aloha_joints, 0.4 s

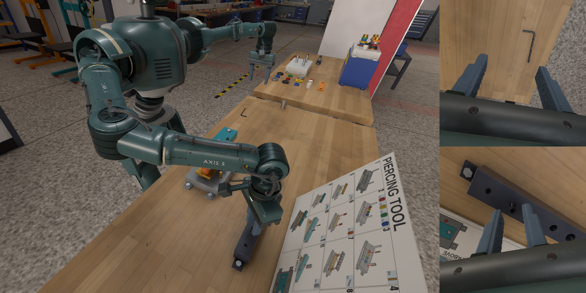R joints 82 38 -88 64 86 -84 -19, 582 -289 73, 0 0 -100, -72 70 0, 26. L joints 105 82 -92 125 -81 100 -46, 338 346 206, 0 1 -100, -100 -1 0, 65. Torso joints 432. Base. Camera 626 -613 549, -35 72 -61, 88 47 6
[1.830, 1.433, -1.605, 2.177, -1.416, 1.741, -0.803, 0.59, 1.432, 0.658, -1.541, 1.115, 1.493, -1.474, -0.338, 0.24, 0.432, 0.000, 0.000, 0.000]

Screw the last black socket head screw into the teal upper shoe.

[1.832, 1.433, -1.604, 2.177, -1.414, 1.743, -0.803, 0.59, 1.410, 0.656, -1.544, 1.118, 1.473, -1.446, -0.331, 0.24, 0.431, 0.000, 0.000, 0.000]
